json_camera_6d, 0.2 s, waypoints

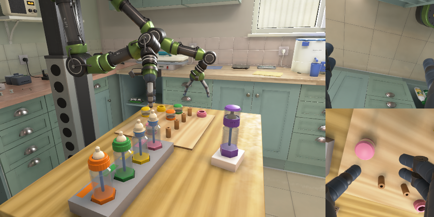R -49 -31 892, 2 94 33, -4 -33 94, 55, tips 0 -37 145, 12 36 146, -12 36 146. L 212 -91 1346, 2 94 33, -96 -7 26, 126, tips 0 75 145, 12 -74 147, -12 -74 147. Base. Camera 1262, -2 -94 -33
{"right": {"position": [-0.049, -0.031, 0.892], "rotation": [-0.999, 0.029, -0.027, -0.035, -0.332, 0.943], "gripper": 0.055, "thumb": [0.000, -0.037, 0.145], "index": [0.012, 0.036, 0.146], "middle": [-0.012, 0.036, 0.146]}, "left": {"position": [0.212, -0.091, 1.346], "rotation": [-0.264, 0.328, -0.907, -0.964, -0.069, 0.256], "gripper": 0.126, "thumb": [0.000, 0.075, 0.145], "index": [0.012, -0.074, 0.147], "middle": [-0.012, -0.074, 0.147]}, "base": [0.000, 0.000, 0.000]}

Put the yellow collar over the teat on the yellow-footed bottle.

{"right": {"position": [-0.034, -0.036, 0.980], "rotation": [-0.930, 0.144, -0.339, -0.368, -0.310, 0.877], "gripper": 0.058, "thumb": [0.000, -0.039, 0.145], "index": [0.012, 0.036, 0.146], "middle": [-0.012, 0.036, 0.146]}, "left": {"position": [0.212, -0.091, 1.346], "rotation": [-0.264, 0.327, -0.907, -0.964, -0.068, 0.256], "gripper": 0.126, "thumb": [0.000, 0.075, 0.145], "index": [0.012, -0.074, 0.147], "middle": [-0.012, -0.074, 0.147]}, "base": [-0.001, 0.000, 0.000]}
